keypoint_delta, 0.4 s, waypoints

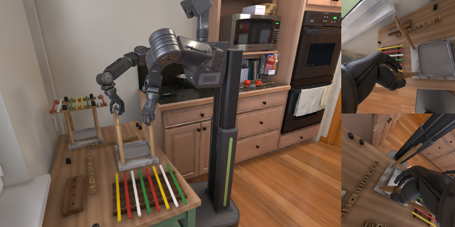R -325 372 1036, -33 94 -7, 92 34 21, 26, tips 13 20 104, 20 59 105, 5 59 105, -9 34 55, -18 33 50. L -109 372 901, 19 94 28, 53 -34 78, 24, tips 13 -21 104, 20 -59 105, 5 -58 105, -8 -34 55, -17 -33 50. Base. Camera 614, -1 35 94, 100 2 0

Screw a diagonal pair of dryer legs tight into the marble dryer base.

R500504500504502501496498499t500503499i500498500m500498500r500500498l500500499 L500504500498502497502498503t500499501i500503501m500501501r500500500l499500501 B500500500
